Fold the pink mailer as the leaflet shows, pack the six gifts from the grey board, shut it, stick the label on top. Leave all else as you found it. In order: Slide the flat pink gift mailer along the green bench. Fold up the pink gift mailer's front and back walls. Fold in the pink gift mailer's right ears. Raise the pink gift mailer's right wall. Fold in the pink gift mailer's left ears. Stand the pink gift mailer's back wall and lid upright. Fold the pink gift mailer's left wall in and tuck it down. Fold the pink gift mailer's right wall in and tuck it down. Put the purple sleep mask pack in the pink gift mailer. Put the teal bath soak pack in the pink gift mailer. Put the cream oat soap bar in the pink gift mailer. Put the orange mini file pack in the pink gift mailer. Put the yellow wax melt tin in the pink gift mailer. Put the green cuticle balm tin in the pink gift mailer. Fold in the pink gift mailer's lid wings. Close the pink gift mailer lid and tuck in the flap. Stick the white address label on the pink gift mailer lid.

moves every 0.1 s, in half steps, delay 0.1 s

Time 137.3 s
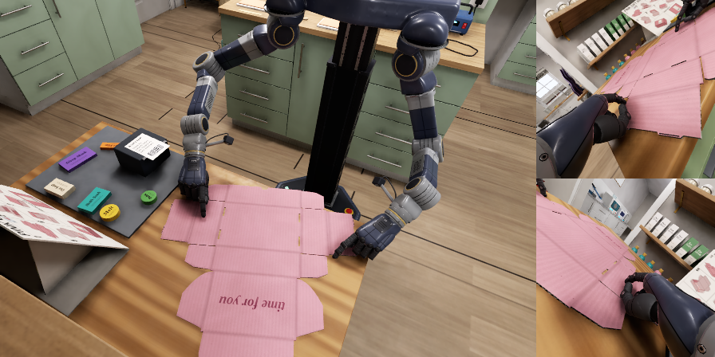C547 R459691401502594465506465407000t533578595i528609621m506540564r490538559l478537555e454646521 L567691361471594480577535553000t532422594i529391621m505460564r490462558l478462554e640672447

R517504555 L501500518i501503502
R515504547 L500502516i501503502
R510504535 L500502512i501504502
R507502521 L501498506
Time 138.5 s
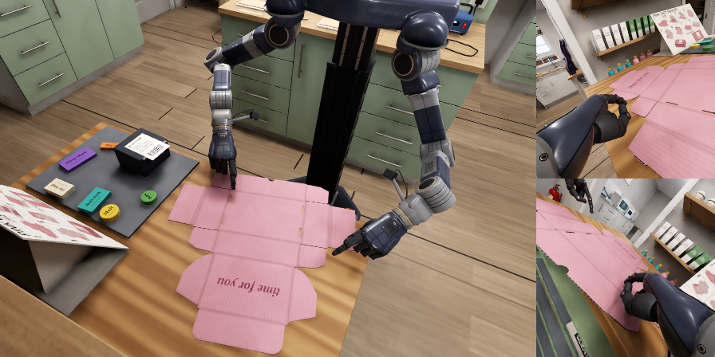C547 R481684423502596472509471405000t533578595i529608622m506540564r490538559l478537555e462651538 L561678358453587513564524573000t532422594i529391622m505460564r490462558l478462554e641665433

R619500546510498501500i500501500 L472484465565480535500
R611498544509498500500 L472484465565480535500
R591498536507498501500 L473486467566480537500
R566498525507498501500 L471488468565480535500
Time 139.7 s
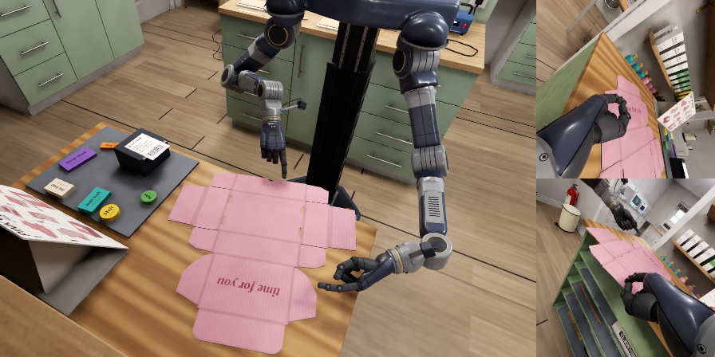C547 R516684436502598481510481402000t533578595i529610622m506540564r490538559l478537555e475665536 L545668342410500543539459582000t532422594i529390621m505460564r490462558l478462554e625657417

L499498503
hold
hold
R499500503
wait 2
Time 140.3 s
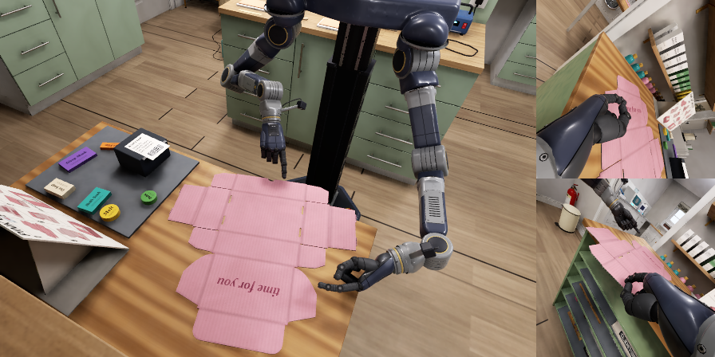C547 R516684436502598481511481402000t533578595i529610622m506540564r490538559l478537555e475665536 L545668342410500544540459582000t532422594i529390621m505460564r490462558l478462554e625657417

R482500487498500501500 L505500509487504493500
R459498472 L510504515473508485500
R435496456496500500500 L519506522458512478500
R412496441493502499500 L524508528442516470500
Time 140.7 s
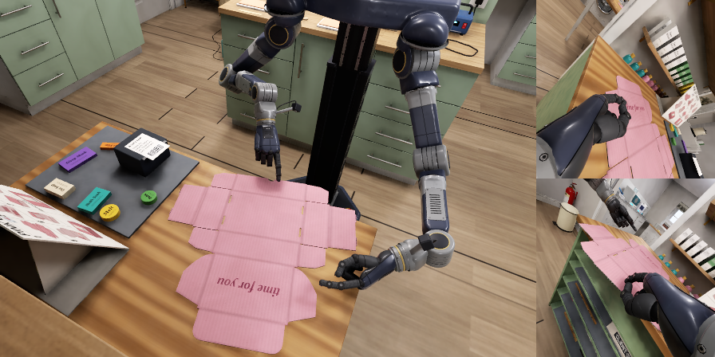C547 R510684432502598480511480403000t533578595i529610622m506540564r490538559l478537555e473664535 L547669344412513546540468586000t532422594i529390621m505460564r490462558l478462554e627657417

R401496433492502498500 L526508534435518465500
R399496433492502498500e452464467 L525510537435520465500e537508521
R398494431491502500500e450460464 L525512537435520465500e537508525
R398494431491502500500 L525512537435520465500
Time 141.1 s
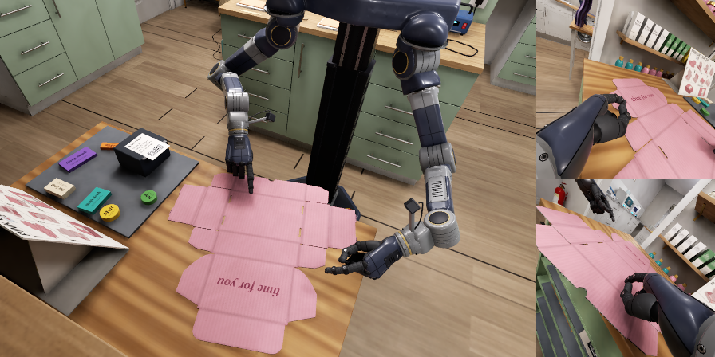C547 R488683416503597475509475404000t533578595i529610622m506540564r490538559l478537555e465658529 L553673351428557540548499588000t532422594i529390621m505460564r490462558l478462554e634660422

R399496433491502500500 L524512539435520465500
R399496433491502500500 L525514541435520465500
R400498432493502499500 L525516541435520465500
R404502434493502499500 L524522539438518466500e515526556
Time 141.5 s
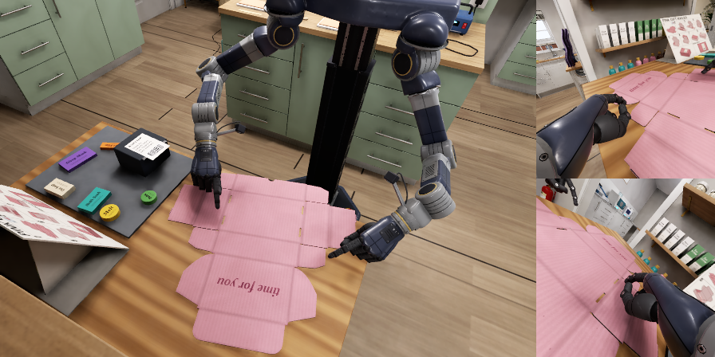C547 R465682400503595470508470405000t533578595i529610622m506540564r490538559l478537555e456650519 L559678358452587512564525573000t532422594i529390621m505460564r490462558l478462554e640664431

R420516446494502501500 L521534534447516470500
R442532461494502501500 L517544527460512477500
R469540481 L508546518477508488500
R492540498e510512492 L501540511491504496500
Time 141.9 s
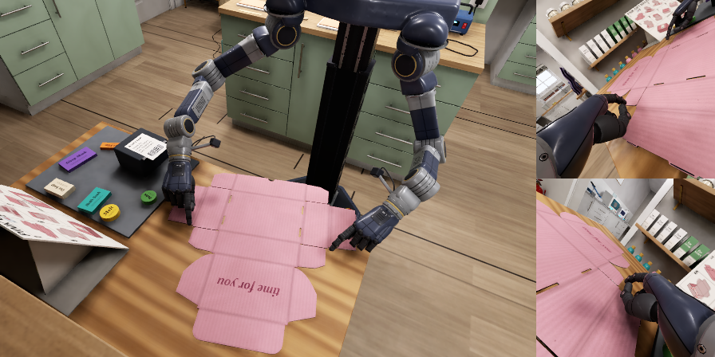C547 R450686389503594466507466406000t533578595i529610622m506540564r490538559l478537555e455647508 L564686363471594482577534554000t532422594i529390621m505460564r490462558l478462554e641671445

R507526508 L498526508
R513512516 L496510509
R515504524 L499502507
R517502531 L503502505
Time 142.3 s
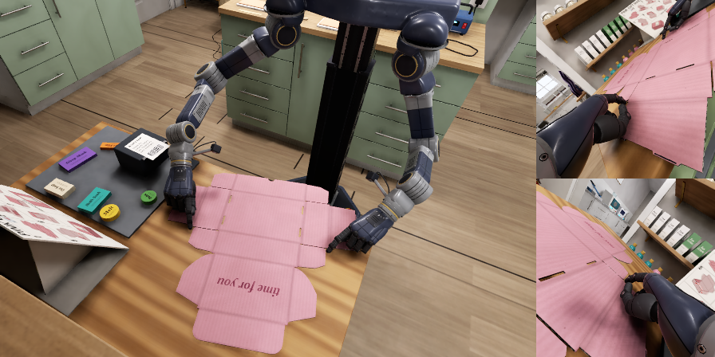C547 R451691390503594466507465406000t533578595i529611621m506540564r490538559l478537555e456649508 L563691365472594480578535553000t532422594i528389621m505460564r490462558l478462554e639673450

R520500539 L506500503
R521500546 L508500502
R524500551e507510546 L509500500i500502501
R525500553i501497501e509508550 L509500500
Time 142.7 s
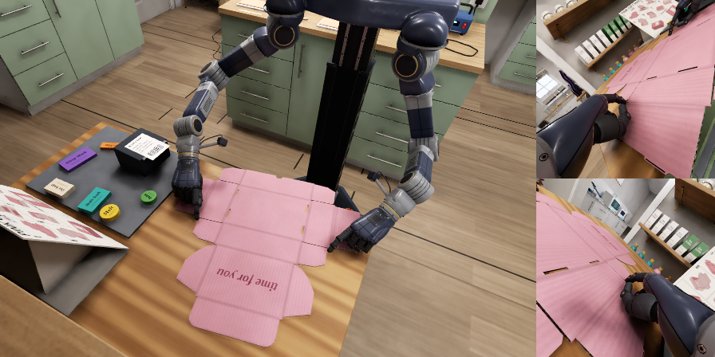C547 R454691399503594465506465406000t533579595i528612621m506540564r490538559l478537555e458652517 L565691365471594480578535553000t532422594i529389621m505460564r490462558l478462554e639674451

R526500552 L508500502i500503501
R525500550 L508500502
R523500546i501496501 L506500503i500503501
R521500538 L505500502i500503502
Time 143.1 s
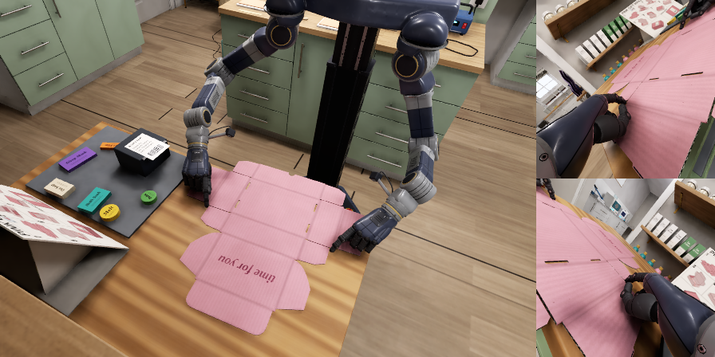C547 R460691410503594465506465406000t533579595i529611621m506540564r490538559l478537555e462655528 L566691365471594481578535553000t532422594i529389621m505460564r490462558l478462554e639674451

R515500526
R509500516 L503498501
R504490507 L503490496502500499500
R504480503 L502478492505498502500
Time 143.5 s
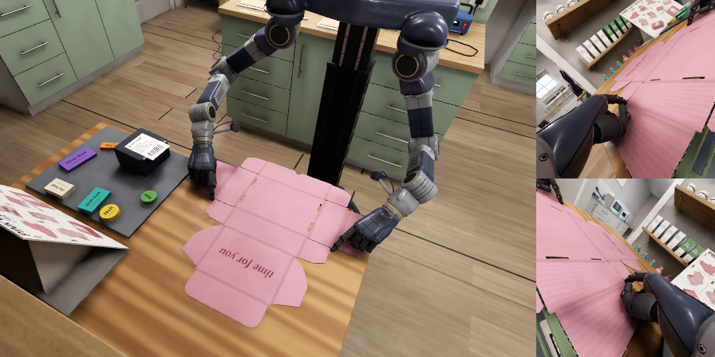C547 R462691415503594465507465406000t533579595i529610621m506540564r490538559l478537555e465657534 L567691365471594481578534553000t532422594i529390622m505460564r490462558l478462554e639674451

R524466510503498501500 L497458483519494510500i500501500
R553462521505498502500i500501500e499492510 L488442475534490520500i500499499
R585474533508498502500i499502500e513508516 L480448468550486527500i500498499
R609490540510498501500e531526515 L475462463560482533500
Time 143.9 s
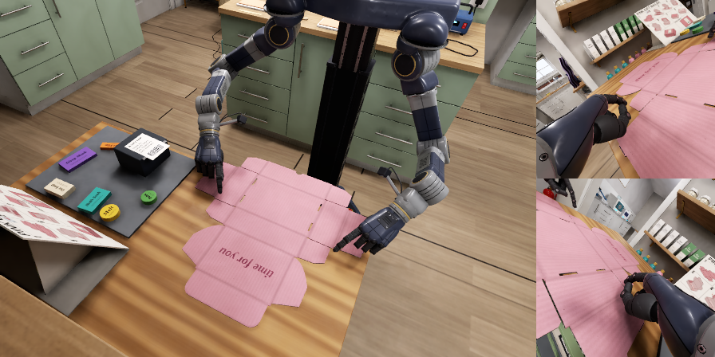C547 R470684419502595468508468405000t533579595i529608622m506540564r490538559l478537555e464656536 L564681361462593497571531563000t532422594i529391622m505460564r490462558l478462554e642669442

R617496542509498500500 L472474463563480536500
R618498544509498500500 L472480463565480535500
R617500547512498500500 L473484464565482535500e476474452
R614498544510498501500 L473484467563480536500e473478460
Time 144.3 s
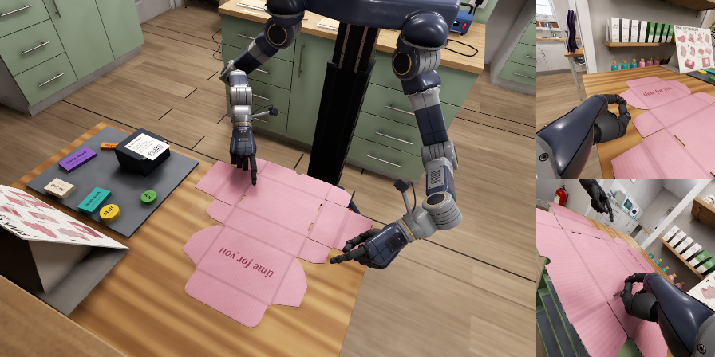C547 R496684428502597475509475404000t533579595i528610622m506540564r490538559l478537555e474663539 L557675354438572532555510583000t532422594i529390622m505460564r490462558l478462554e638662427

R596498536507498501500 L471486468563480536500e468484467
R571500529507498501500 L471488468565480535500
R539500517 L471488468564480533500
R516500507 L471488473560482533500
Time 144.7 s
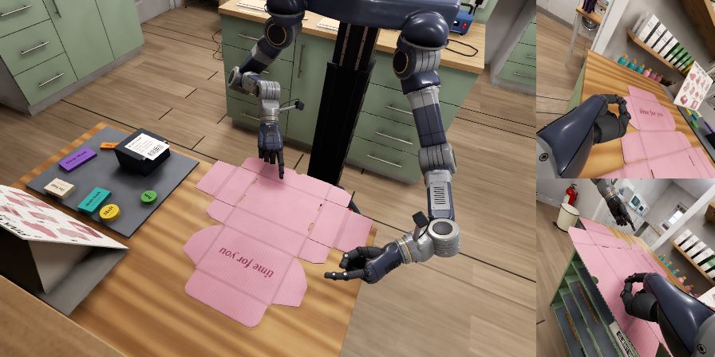C547 R515684436502598480510480403000t533579595i528610622m506540564r490538559l478537555e481668538 L550671346417531547543480588000t532422594i529390622m505460564r490462558l478462554e632658419

L476490481547484527500
L485492490532490517500
L494496497516494507500
L498498501504498503500
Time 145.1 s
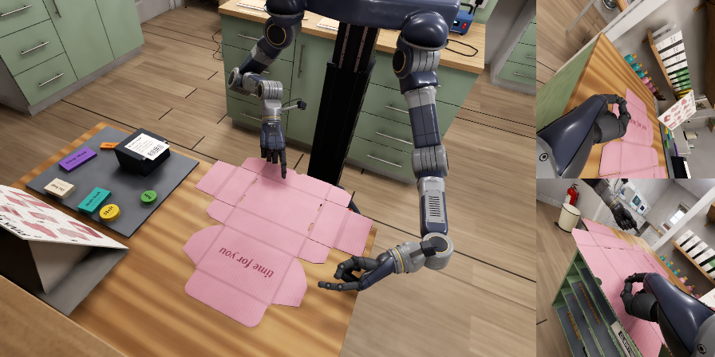C547 R516684436502598481511481402000t533579595i528610622m506540564r490538559l478537555e481668537 L545668342410500544540459582000t532422594i529390622m505460564r490462558l478462554e625657417

hold
hold
hold
Lt500507508i499500500m500501504r500501501
L501498502t497527524i496502502m500499526r500505511l501503505
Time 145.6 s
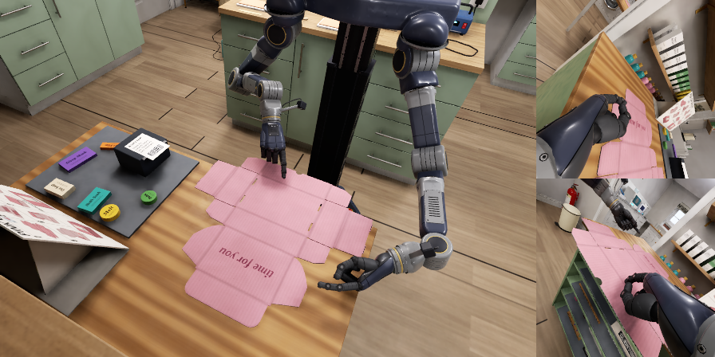C547 R516684436502598481511481402000t533579595i528610622m506540564r490538559l478537555e481668537 L545668342410500544540459582000t532422594i529390622m505460564r490462558l478462554e625657417

Lt490564532i494503503m499474553r499491546l501502527
Lt487574521i494504502m499441554r496454561l498479550
Lt486560504i496503501m499444532r498429546l491441544
Lt491534495r499441516l493433518
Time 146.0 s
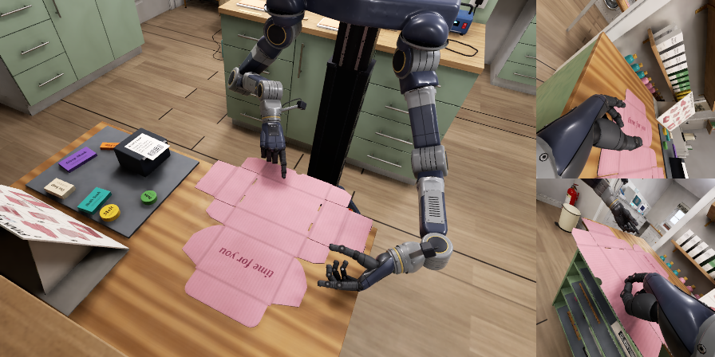C547 R516684436502598481511481402000t533579595i528610622m506540564r490538559l478537555e481668537 L545668342410500544540459582067t522490628i522393624m504422624r488439617l477455598e625657417

Lm500482499l498460498
Lr500491498l501486495
Ll500494497
R501502502 L500498500m500498500
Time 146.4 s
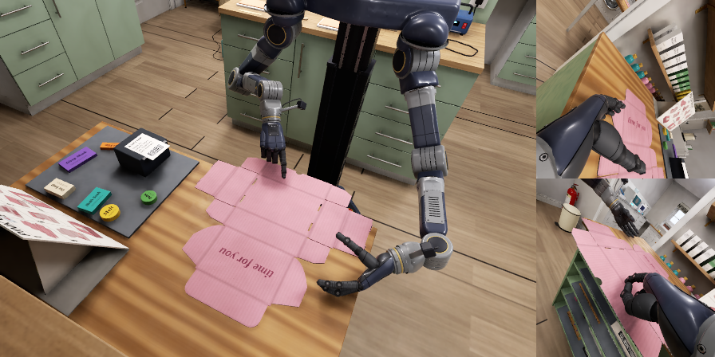C547 R516684436502598481511481402000t533579595i528610622m506540564r490538559l478537555e481668537 L545668342410500544540459582096t515512623i521395624m504395625r488394622l472399604e625657417

R499508503 L501500490l500497498
R499514503 L502500483
R499522503e481486506 L501500481
R500526504e471480505 L500500484
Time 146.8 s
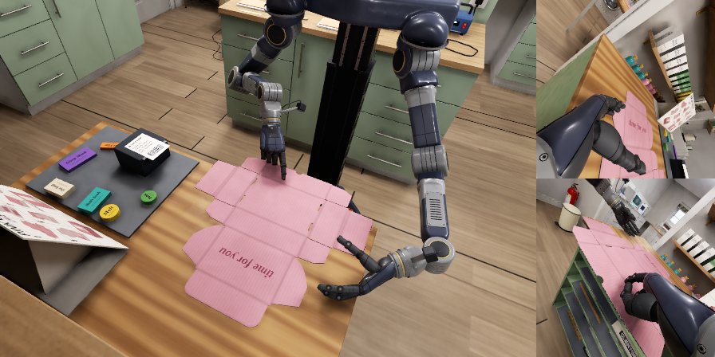C547 R516686436502598481511481402000t533579595i528610622m506540564r490538559l478537555e481668538 L545668339410500544540460582096t515513623i521395624m504394625r488394622l473398603e624655415

R500524504e480486504
R499522503i501500500e493494504 L500498500
R499518503502502499500e501498502
R501512502i501500500
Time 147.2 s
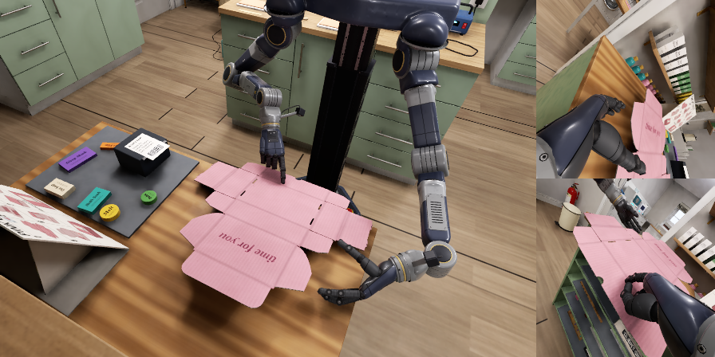C547 R515691436502598480510480403000t533579595i529611621m506540564r490538559l478537555e476665540 L545668337410500544540459582096t515513623i521394624m504394625r488394622l473398604e622653413

R501506502
Ri500499500 L501498502
hold
Ri500498500
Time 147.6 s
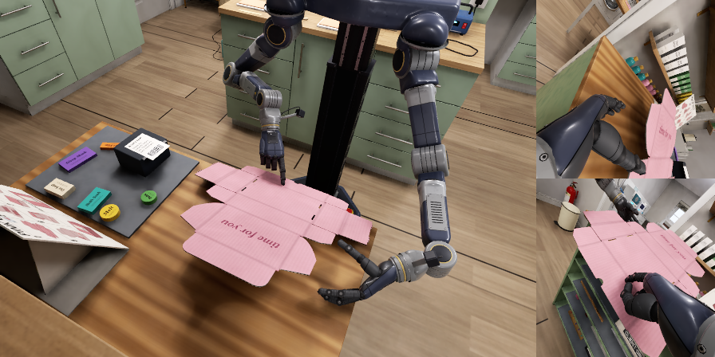C547 R516692436502598480510480402000t533579595i529612621m506540564r490538559l478537555e477664540 L545668337410500544540459582096t515513623i521394624m504394625r488394622l473398604e622653413

Ri499496501
hold
hold
hold
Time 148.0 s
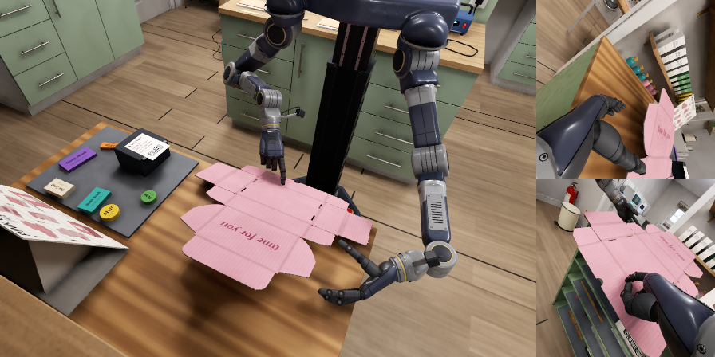C547 R516692436503598480510480402000t533579595i529612620m506540564r490538559l478537555e476664540 L546668337410500544540459582096t515513623i521394624m504394625r488394622l473398603e622653413

Ri500496502 L485498510
L467498518
Ri499495502 L445498528
Ri499495502 L433498535e488514511
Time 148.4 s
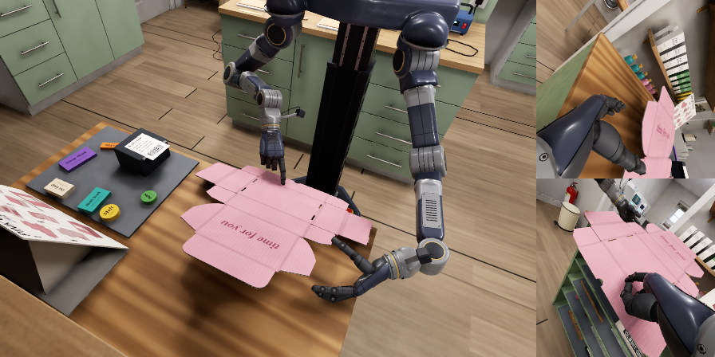C547 R516692436502598480510480402000t533579595i529611621m506540564r490538559l478537555e476664540 L541668339410500544540459582096t515513623i521394624m504394625r488394622l473398603e622655414

R499498503 L437500535e489512509
R499496503 L451498527
R501496502i499497501 L472500516
R500494500 L490498508
